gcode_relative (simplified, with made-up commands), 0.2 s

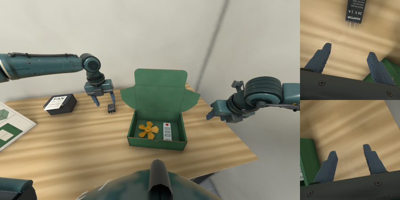R 417 -262 133, 38 -1 -92, -2 -100 0, 50. L 490 264 124, 2 0 -100, 31 -95 1, 70. Base. Head 4 40. Camera 114 6 473, 76 5 -65, 7 -100 0

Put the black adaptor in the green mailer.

T2 G91 G1 X30.2 Y7.3 Z-25.6 A-0.2 B1.2 C2.5 S69.9
